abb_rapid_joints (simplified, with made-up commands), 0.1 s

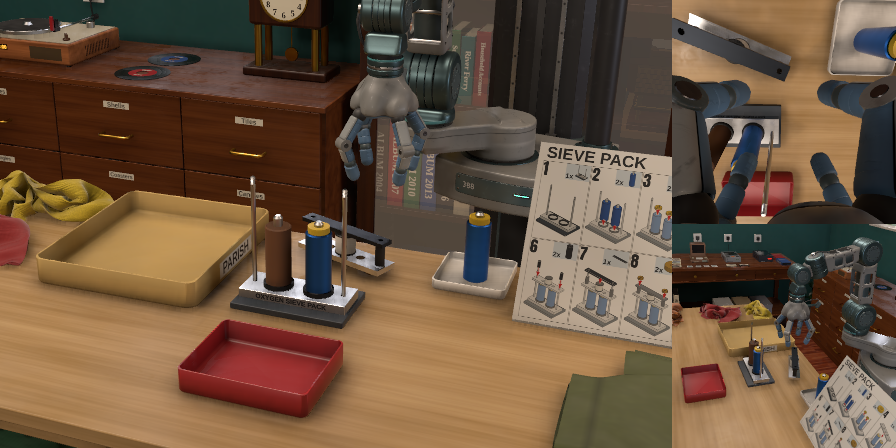R joints 42 -54 -3 116 -1 67 -45, 475 -51 221, 0 1 -100, 55 84 0, 89, tips 0 -54 157, 54 0 157, 0 54 157, -54 0 157. Torso joints 588. Base. Camera 1859 668 777, -79 -46 -39, -51 86 1
MoveAbsJ [42.3,-53.6,-3.0,116.4,-0.8,66.7,-45.0], v10, fine, tool0;
g_MoveTo 89.1;
Set_thumb [0.0,-54.2,157.3];
Set_index [54.1,0.0,157.4];
Set_middle [0.0,53.9,157.4];
Set_ring [-53.9,0.0,157.3];
Set_torso [588.1];
Set_base [0.0,0.0,0.0];

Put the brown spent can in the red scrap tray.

MoveAbsJ [43.4,-46.9,4.1,105.3,-0.3,70.3,-52.8], v500, fine, tool0;
g_MoveTo 89.4;
Set_thumb [0.0,-54.1,157.4];
Set_index [54.5,0.0,157.4];
Set_middle [0.0,54.8,157.1];
Set_ring [-54.9,0.0,157.1];
